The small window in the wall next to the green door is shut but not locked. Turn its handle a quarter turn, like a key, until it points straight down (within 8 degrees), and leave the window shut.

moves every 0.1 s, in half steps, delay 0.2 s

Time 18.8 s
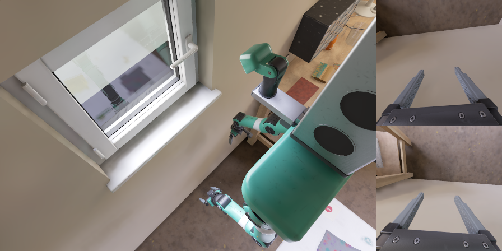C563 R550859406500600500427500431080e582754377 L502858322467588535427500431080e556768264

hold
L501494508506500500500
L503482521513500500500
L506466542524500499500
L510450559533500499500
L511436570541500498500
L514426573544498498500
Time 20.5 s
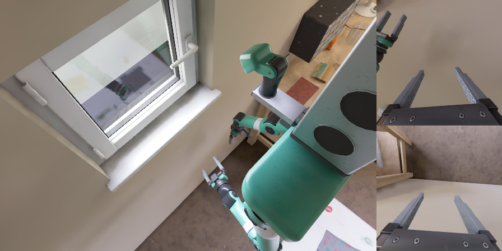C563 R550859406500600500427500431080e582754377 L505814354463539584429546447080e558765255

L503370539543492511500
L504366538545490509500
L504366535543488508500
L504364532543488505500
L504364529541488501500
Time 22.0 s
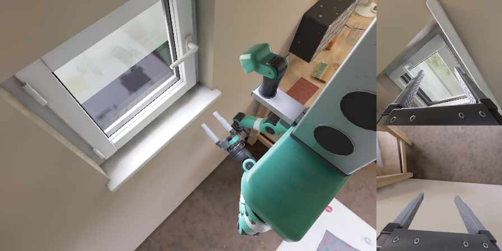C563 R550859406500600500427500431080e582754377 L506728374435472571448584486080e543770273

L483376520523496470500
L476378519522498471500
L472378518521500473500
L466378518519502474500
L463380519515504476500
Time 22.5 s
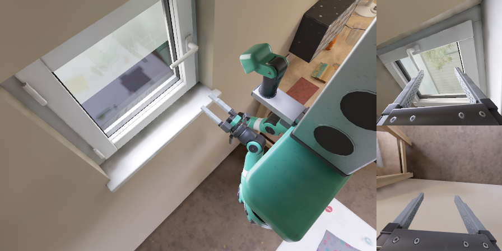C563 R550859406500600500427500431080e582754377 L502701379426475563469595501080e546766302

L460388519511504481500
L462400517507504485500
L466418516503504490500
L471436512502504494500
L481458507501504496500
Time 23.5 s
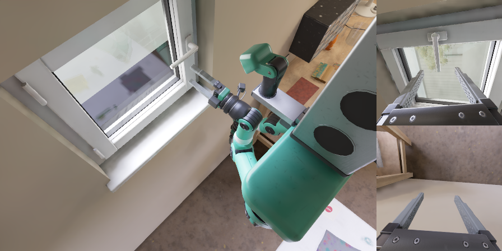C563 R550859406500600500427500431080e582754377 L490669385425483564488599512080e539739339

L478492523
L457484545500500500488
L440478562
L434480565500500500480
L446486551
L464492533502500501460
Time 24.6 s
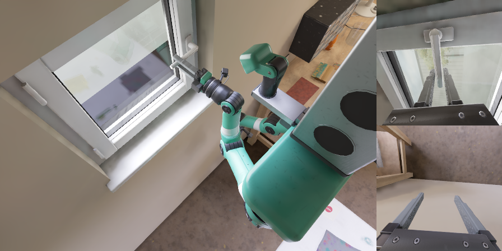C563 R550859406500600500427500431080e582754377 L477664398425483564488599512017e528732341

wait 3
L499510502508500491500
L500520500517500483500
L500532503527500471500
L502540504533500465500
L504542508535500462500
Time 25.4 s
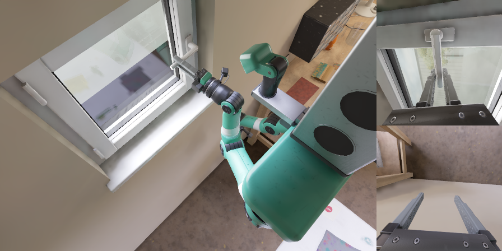C563 R550859406500600500427500431080e582754377 L476665398424483563492598518017e529733341

L505542510535500462500
L508542512535500462500
L510542513535502462500
L513542516534502460500
L516540519534502460500
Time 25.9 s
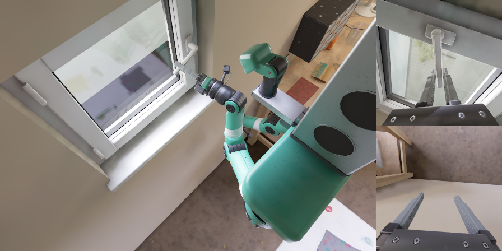C563 R550859406500600500427500431080e582754377 L477673399420487559516589542017e532736340

L517538520534502460500
L519536524535502462500
L520534525535502462500
L522532527535504462500
L524528528535504462500
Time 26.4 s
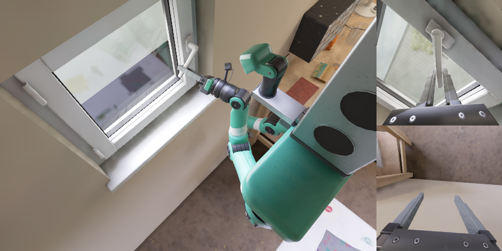C563 R550859406500600500427500431080e582754377 L480680402417493556537568563017e536737340

L525526529535504462500
L527522530535504462500
L528520532535504462500
L530516533535504462500
L530512533537504463500
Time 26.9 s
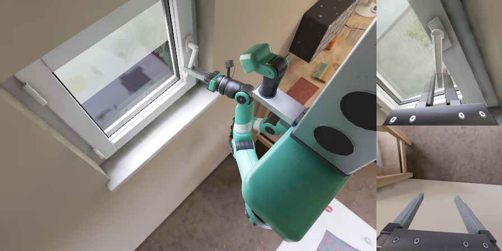C563 R550859406500600500427500431080e582754377 L485685406416501555551538577017e539735341

L530510533537504463500
L530506533535504465500
L527502530532504469500
L522500527526504475500
hold
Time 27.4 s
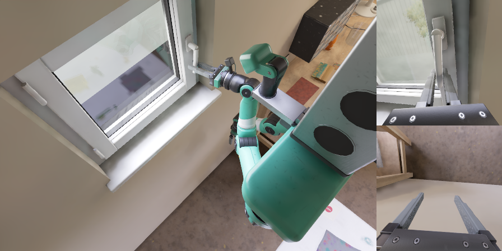C563 R550859406500600500427500431080e582754377 L490687412418509556557503582017e543732343

L510498513509504492500
hold
hold
L502498507500504503531
L502498501492504509532
L504498498
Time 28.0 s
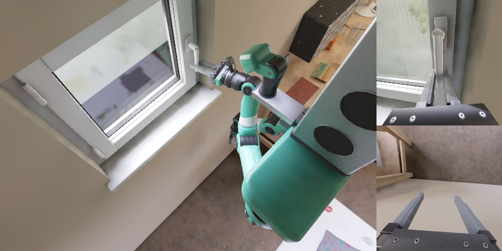C563 R550859406500600500427500431080e582754377 L492687413418510557557494582017e544730344

L510498485496502505526
L537496469
L564494452500500500510
L585492441
L587492438500498500516
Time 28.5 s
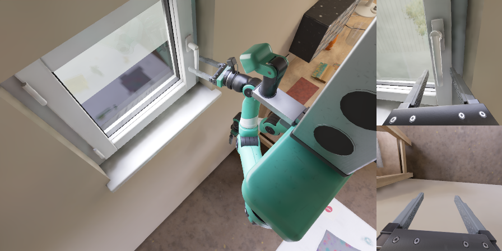C563 R550859406500600500427500431080e582754377 L494686411419509558558500581054e545732343

L571492447
L551496462
L525498480
hold
hold
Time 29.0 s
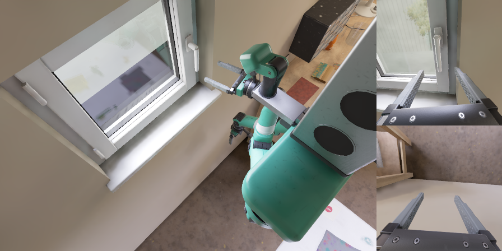C563 R550859406500600500427500431080e582754377 L510685399419509558558499581080e557734340

hold
hold
hold
hold
hold
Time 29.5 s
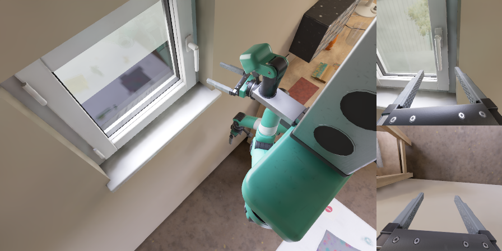C563 R550859406500600500427500431080e582754377 L512685398419509558558499582080e558734340

hold
hold
hold
hold
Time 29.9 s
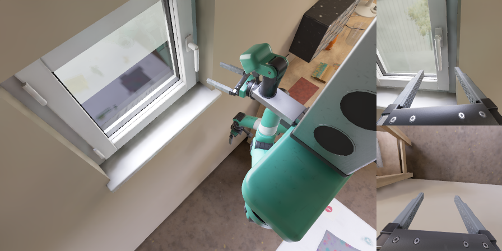C563 R550859406500600500427500431080e582754377 L512685398419509558558499582080e558734340

hold
hold
hold
hold
hold
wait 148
done
